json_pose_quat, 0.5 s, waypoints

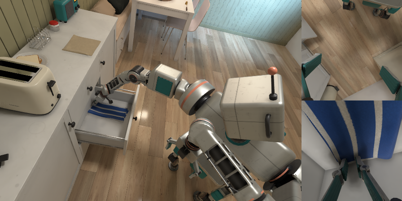R 506 -919 371, 27 -40 -88, 79 61 -3, 22. L 489 -80 835, 0 0 -100, 0 100 0, 144. Camera 878 -5 1572, -51 -43 -75, -77 61 17
{"right": {"position": [0.506, -0.919, 0.371], "rotation": [0.215, 0.424, 0.871, -0.124], "gripper": 0.022}, "left": {"position": [0.489, -0.080, 0.835], "rotation": [0.000, 0.000, -1.000, 0.000], "gripper": 0.144}}

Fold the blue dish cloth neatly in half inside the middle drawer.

{"right": {"position": [0.489, -0.932, 0.369], "rotation": [0.215, 0.423, 0.871, -0.126], "gripper": 0.064}, "left": {"position": [0.489, -0.079, 0.835]}}
